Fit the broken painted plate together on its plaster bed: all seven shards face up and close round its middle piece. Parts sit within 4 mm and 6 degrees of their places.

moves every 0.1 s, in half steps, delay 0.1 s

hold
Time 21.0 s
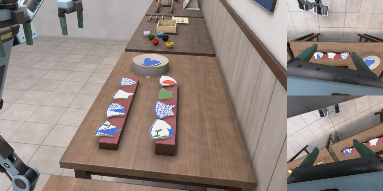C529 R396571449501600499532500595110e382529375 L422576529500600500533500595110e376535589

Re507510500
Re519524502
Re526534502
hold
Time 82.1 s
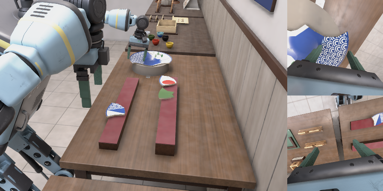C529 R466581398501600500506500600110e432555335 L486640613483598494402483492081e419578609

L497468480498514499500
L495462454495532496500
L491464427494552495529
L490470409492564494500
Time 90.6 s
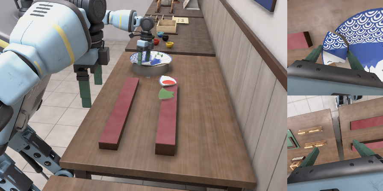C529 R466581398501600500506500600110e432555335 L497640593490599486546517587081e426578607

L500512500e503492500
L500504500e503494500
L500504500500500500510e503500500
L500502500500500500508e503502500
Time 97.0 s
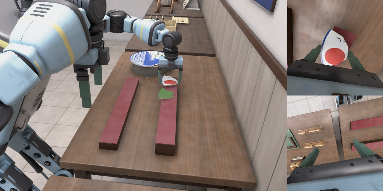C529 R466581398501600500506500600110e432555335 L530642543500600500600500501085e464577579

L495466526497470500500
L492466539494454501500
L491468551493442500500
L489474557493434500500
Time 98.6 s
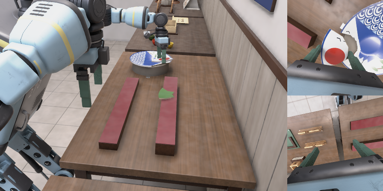C529 R466581398501600500506500600110e432555335 L521632589505598483469518593085e442575599

L493516532495464506500
L496518522496476505500
L497514510499486502500
L499508504
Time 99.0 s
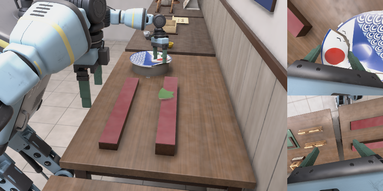C529 R466581398501600500506500600110e432555335 L520636595505598481450519584085e441577600

hold
hold
hold
L501508498
L501516498
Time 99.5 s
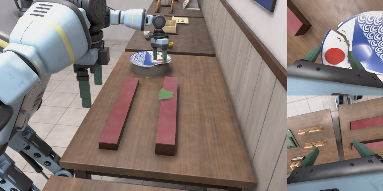C529 R466581398501600500506500600110e432555335 L520637595505598481450519584085e441577600

L498520499
L498520499
L500518500
L500512500
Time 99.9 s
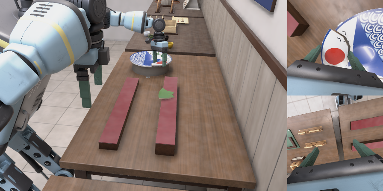C529 R466581398501600500506500600110e432555335 L520641595505598481450519584085e441579600

L500506500
L500502500501500498510
L500500500501500498508
L500500500
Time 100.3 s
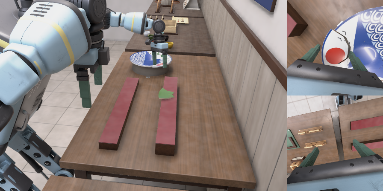C529 R466581398501600500506500600110e432555335 L520642595506598482450518585093e441579600

hold
hold
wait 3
L493496512
L487494523
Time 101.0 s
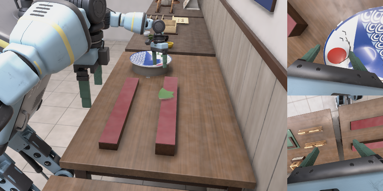C529 R466581397501600500506500600110e432555335 L520642595506598482450518585093e440579600

L490496523
L496500512
L498500506
hold
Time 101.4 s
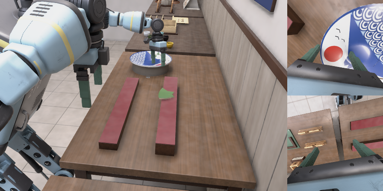C529 R466581397501600500506500600110e432555335 L518641598506598482450519585093e439579601

L501498498
L504498495
hold
hold
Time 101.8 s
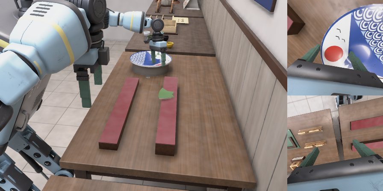C529 R466581398501600500506500600110e432555335 L518641598506598482450519584093e439579601

hold
L496480499
L490460500
L468436498504500501500e468476518
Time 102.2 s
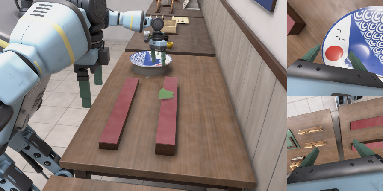C529 R466581398501600500506500600110e432555335 L518637598506598482450519584093e438578601

L441422498506500502517e445472528
L412424496509500502500
L391436494512500504500
L378450492514498505500
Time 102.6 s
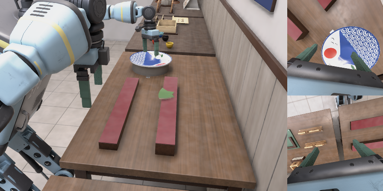C529 R466581398501600500506500600110e432555335 L501622597504599489450512586110e422575608

L372460489512500504500
L371472487511500506500
L377480483511500506500
L396488481508500503500
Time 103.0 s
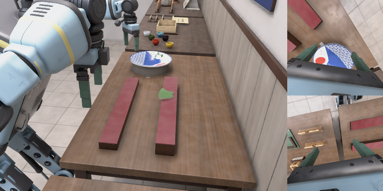C529 R466581398501600500506500600110e432555335 L474615593502600498449503586110e401579612

L419494480505500504500
L448498485
L476500492
L492500497e497508498
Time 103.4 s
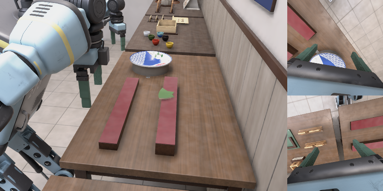C529 R466581397501600500506500600110e432555335 L462614590500600500449500586110e392581612

L498500499
hold
hold
hold
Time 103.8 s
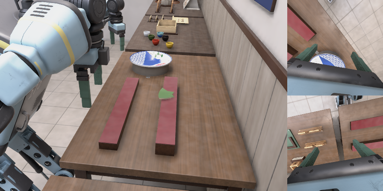C529 R466581397501600500506500600110e432555335 L462614590500600500449500586110e392582612

hold
hold
hold
hold
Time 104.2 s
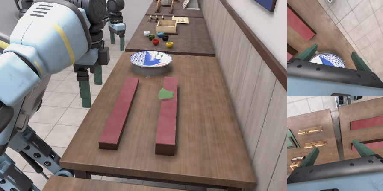C529 R466581398501600500506500600110e432555335 L462614590500600500449500586110e392582612

hold
hold
hold
hold
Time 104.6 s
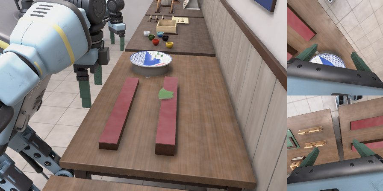C529 R466581398501600500506500600110e432555335 L462614590500600500449500586110e392582612

done
